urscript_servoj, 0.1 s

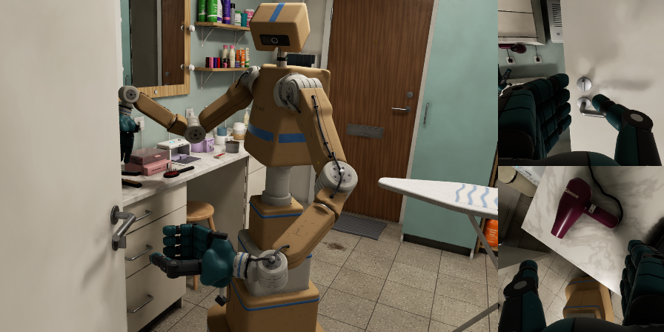R joints 41 21 86 30 -106 120, 651 -247 177, 28 16 -95, -23 -95 -23, 156, tips 0 -96 181, 43 93 184, 14 93 184, -14 93 184, -43 93 184. L joints -3 53 55 -18 64 -26, 509 563 137, 86 -52 0, 52 86 0, 40, tips 0 34 180, 43 -31 183, 14 -31 183, -14 -31 183, -43 -31 183. Torso joints 554. Camera 597 1483 621, -29 -92 -27, -96 29 5
servoj([0.7122, 0.3708, 1.4996, 0.5313, -1.8477, 2.0926]) # right
rq_move(0) # right
set_thumb([0.000, -0.096, 0.181]) # right
set_index([0.043, 0.093, 0.184]) # right
set_middle([0.014, 0.093, 0.184]) # right
set_ring([-0.014, 0.093, 0.184]) # right
set_little([-0.043, 0.093, 0.184]) # right
servoj([-0.0476, 0.9240, 0.9601, -0.3127, 1.1203, -0.4534]) # left
rq_move(190) # left
set_thumb([0.000, 0.034, 0.180]) # left
set_index([0.043, -0.031, 0.183]) # left
set_middle([0.014, -0.031, 0.183]) # left
set_ring([-0.014, -0.031, 0.183]) # left
set_little([-0.043, -0.031, 0.183]) # left
set_torso([0.554])

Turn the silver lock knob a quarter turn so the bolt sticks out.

servoj([-0.0404, 0.9205, 0.9647, -0.3201, 1.1105, -0.4481]) # left
rq_move(191) # left
set_thumb([0.000, 0.033, 0.180]) # left
